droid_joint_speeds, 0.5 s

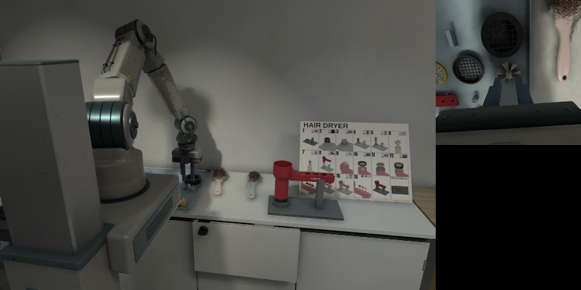R joints -15 53 -25 113 52 25 -51, 512 -39 57, 0 0 -100, 2 -100 0, 25. Torso joints 585. Base. Camera -568 -400 557, 93 20 -31, 21 -98 -2

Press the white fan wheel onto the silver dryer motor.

[0.07, 0.09, 0.09, -0.04, 0.05, -0.08, -0.05, 0.77, 0.000, 0.000, 0.000, 0.000]
